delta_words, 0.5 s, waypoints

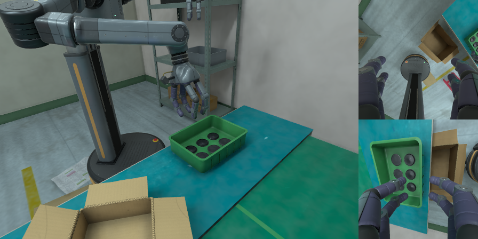R 24 352 666, 16 97 -19, -62 25 74, 54, tips 22 -37 176, 22 36 176, -22 36 176, -22 -36 176. L 71 58 1113, 0 100 0, -9 0 -100, 151, tips 22 88 176, 22 -88 176, -22 -88 176, -22 88 176. Camera 467, -3 50 87, 100 6 0

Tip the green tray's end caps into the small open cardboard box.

R left 2 down 5 near 5 tipaway 0 open 1t500500500i500500500m500500500r500500500 L right 0 tipaway 0
